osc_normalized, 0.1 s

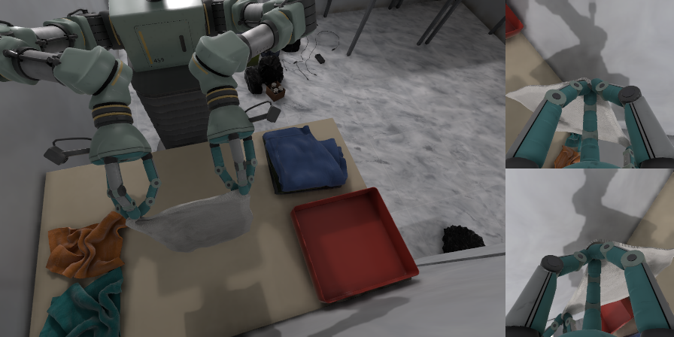R 718 -93 469, 90 0 -44, -44 17 -88, 2, tips 0 -4 146, 11 0 144, -4 10 144. L 717 98 461, 90 0 -44, 44 0 90, 0, tips 0 9 148, 3 -5 147, -7 -3 148. Base. Camera 886 49 897, -41 16 -90, 27 96 5

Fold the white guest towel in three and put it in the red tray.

[0.092, 0.001, -0.002, -0.002, -0.051, 0.001, 0.66, 0.000, 0.000, 0.000, 0.000, 0.000, 0.000, 0.000, 0.000, 0.000, 0.093, -0.001, -0.004, -0.005, -0.049, -0.001, 0.41, 0.000, 0.000, 0.000, 0.000, 0.000, 0.000, 0.000, 0.000, 0.000, 0.000, 0.000, 0.000]
